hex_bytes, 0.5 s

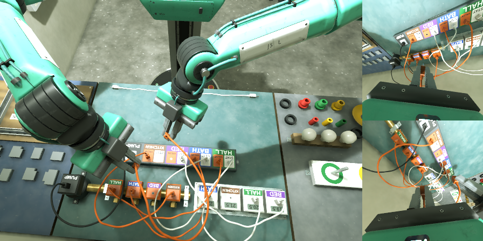R -111 458 116, 38 91 -18, 47 -2 88, 12. L -32 494 205, -30 88 -37, 80 3 -59, 12. Base. Camera 747, 0 90 44, 100 0 0

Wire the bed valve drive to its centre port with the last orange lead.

945714CEA832629802FFFA90807C6E7896C57C9FFF800800800
